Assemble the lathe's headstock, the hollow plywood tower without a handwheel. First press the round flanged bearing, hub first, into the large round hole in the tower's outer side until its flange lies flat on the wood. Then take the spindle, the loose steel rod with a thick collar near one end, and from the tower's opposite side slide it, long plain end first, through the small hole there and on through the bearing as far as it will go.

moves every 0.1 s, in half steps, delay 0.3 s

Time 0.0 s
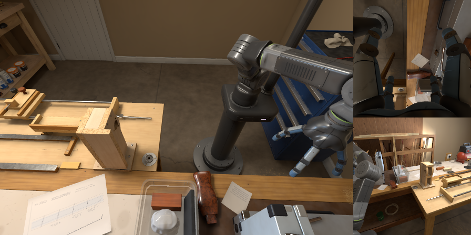C550 R601616313502600497431499427150t500414647i586500647m500586647r414500647e566580395

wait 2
R498498501
R496496501
R494492502498502501500
R493486504496504499500
R489482505496506499500
R486478508496506499500
R484474509494508500500
R482470509493508498500
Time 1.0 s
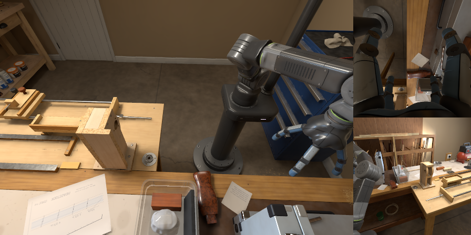C550 R600615313502600496431499428150t500414647i586500647m500586647r414500647e565580396

R478466512491510498500
R478462512491510498500
R476458517489512499500
R476454517489512499500
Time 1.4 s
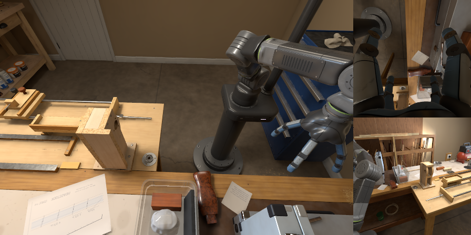C550 R598612314502600493428497431150t500414647i586500647m500586647r414500647e564578399

R474452520489514499500
R473450522487514499500e500476544
R473448524488516501500e501474549
R474446528486516502500e504472553
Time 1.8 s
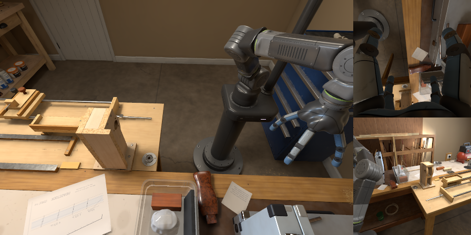C550 R595605316503599488424494435150t500414647i586500647m500586647r414500647e563576404

R475444530486516502500e506474552
R476442532486518502500e507474554
R478442533486518502500e511474555
R480442534486520502500e513474555
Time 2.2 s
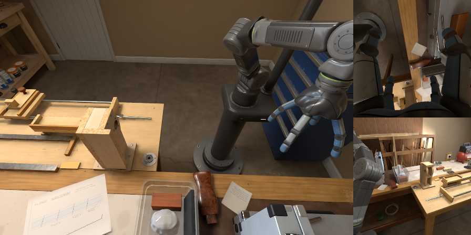C550 R591598319501598481419490442150t500414647i586500647m500586647r414500647e563572411

R485444535487518504500e517474555
R485446535487520504500e522474556
R489448536487520506500e528474557
R493450535487520506500e532474556
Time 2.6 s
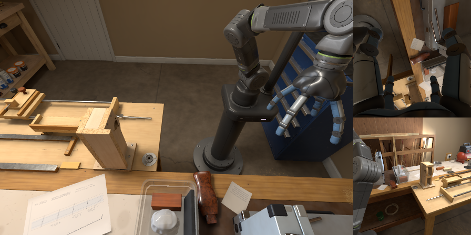C550 R587589324498596474414485451150t500414647i586500647m500586647r414500647e564568419

R497454534488520508500e535474553
R500458531488522508500e541474551
R504462530489522507500e544476548
R507468527490522509500e550476544
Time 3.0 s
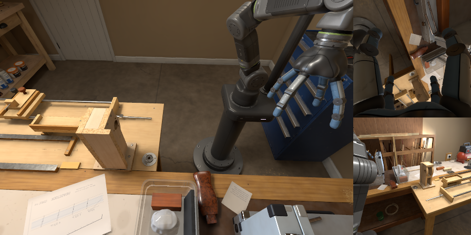C550 R585580329493594467410480461150t500414647i586500647m500586647r414500647e568564428

R511474524492522508500e552478539
R514482519492522510500e557478534
R514488515494522510500e559480527
R513496509494524510500e560482521
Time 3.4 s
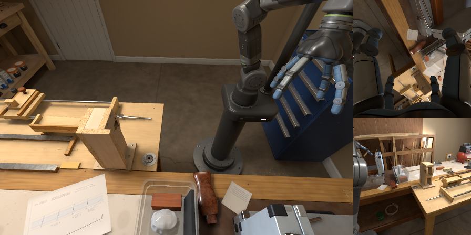C550 R585574334485592463407474473150t500414647i586500647m500586647r414500647e574561435

R512502505496524509500e560484515
R508508500496526509500e559486511
R503514497496526509500e557488505
R498518494496528509500e552490502
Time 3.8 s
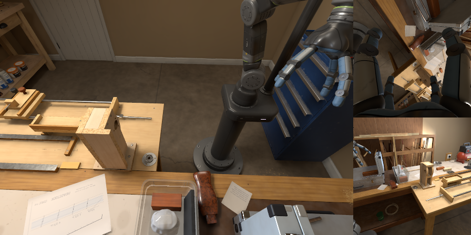C550 R587572336476589461406469485150t500414647i586500647m500586647r414500647e583558440

R492520492496528509500e549492497
R487520489494530510500e544494494
R480520489494530510500e541496491
R476520488492532510500e537496490
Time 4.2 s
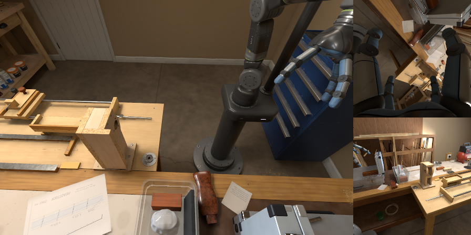C550 R587573336467587464407464499150t500414647i586500647m500586647r414500647e592556441

R472522487492532508500e532498487
R469524486492532508500e529498486
R465526485492532508500e526498482
R463530485492532508500e524500481
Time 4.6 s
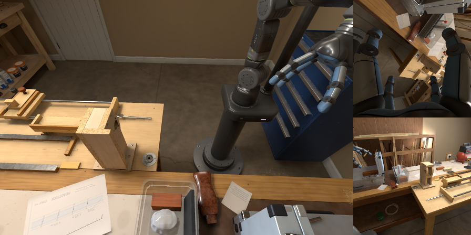C550 R585576335457584467410459515150t500414647i586500647m500586647r414500647e599555440

R458532485494532508500e521500478
R456536485493530506500e516500477
R455540486493530506500e514502475
R451542487493530506500
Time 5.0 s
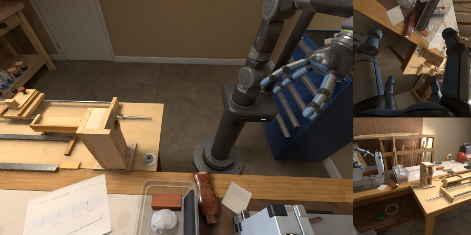C550 R579580333448581472416456532150t500414647i586500647m500586647r414500647e603555438

R449544489493530504500
R447546490493530504500
R445548490494528502500
R442550493494528502500
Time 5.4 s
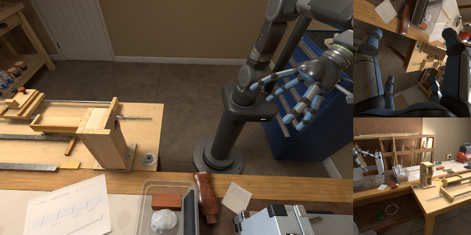C550 R572585331441578478424455546150t500414647i586500647m500586647r414500647e605555434

R441552496494528502500
R441550498494528502500e487504475
R439552498494526500500e481504476
R438552501493526498500e475504478
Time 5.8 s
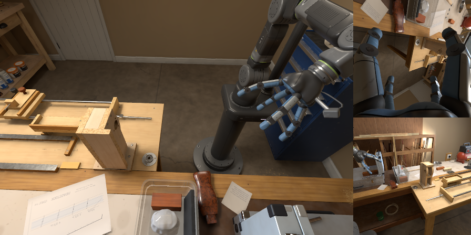C550 R564593330437576486432456559150t500414647i586500647m500586647r414500647e605555430

R431558505491530498500e471504477
R427560506491530496500e467506478
R430556511491530496500e468506482
R437550511491526496500e469504486
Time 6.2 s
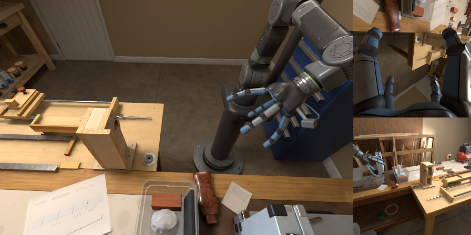C550 R555600329435576492442457569150t500414647i586500647m500586647r414500647e603556425

R440548515491524496500e470504490
R442546516490524494500e469504494
R445542517488524495500e468504496
R447540519488524495500e468504498
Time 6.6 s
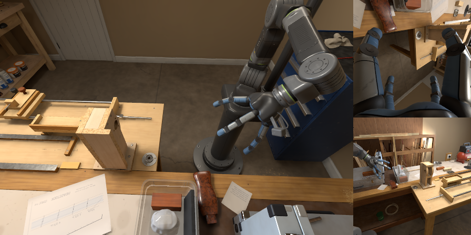C550 R546608331436576498451461578150t500414647i586500647m500586647r414500647e599556423

R447538519488522495500e467504501
R450536520488522495500e468504503
R452532522488520495500e468504505
R454530521488520495500e469504507
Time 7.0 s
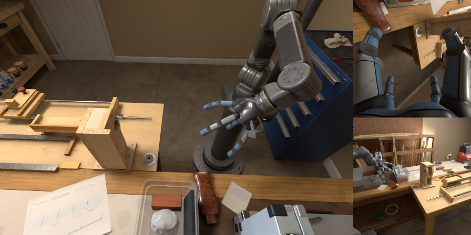C550 R537615333437578501461467586150t500414647i586500647m500586647r414500647e594557422

R456528522488520495500e469504509
R458526522488520495500e472504510
R461524523488520495500e472504512
R463520523489518497500e473504514
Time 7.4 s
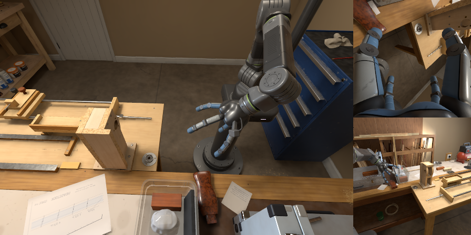C550 R530620337440580503470474592150t500414647i586500647m500586647r414500647e590558423

R465518522489518497500e475504515
R465516522489516497500e476504517
R468514521488516495500e478504517
R470512521489516497500e480504518
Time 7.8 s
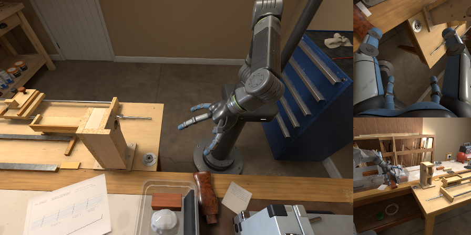C550 R524624340442582505479480596150t500414647i586500647m500586647r414500647e585559424

R472510520489516497500e482502517
R474508520489514497500e482502517
R474506520489512497500e484502519
R478506518489512499500e486502518
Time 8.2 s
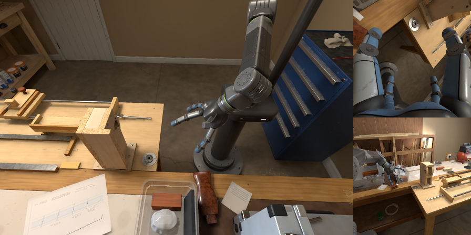C550 R519626343444583504487486598150t500414647i586500647m500586647r414500647e582559427

R480504516491510498500e488502516
R481504515491510498500e489502513
R483502515493510498500e489502513
R485502513493508498500e491502513
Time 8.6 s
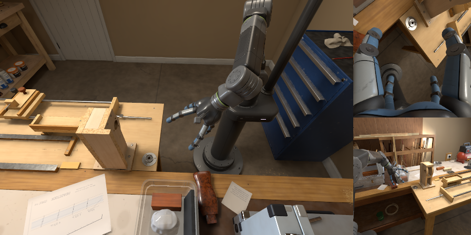C550 R515627346446584503494492600150t500414647i586500647m500586647r414500647e579559429

R489502511494508500500e491502511
R490502509494506500500
R492502508496506499500
R491500507
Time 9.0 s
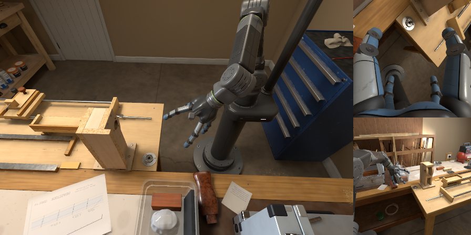C550 R512628349447585503500497600150t500414647i586500647m500586647r414500647e577560432

R493500506498504499500
hold
hold
hold
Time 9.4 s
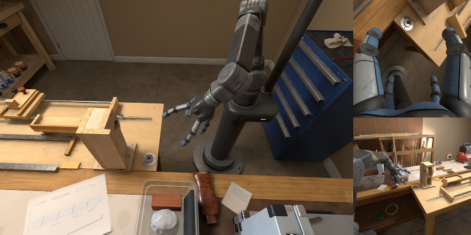C550 R511628350447585502503499600150t500414647i586500647m500586647r414500647e577560433

hold
Ri503500499r497500499
Ri511500495r489500495
Ri517500491r483500491
Ri519500489r481500489
Ri517500489r483500489
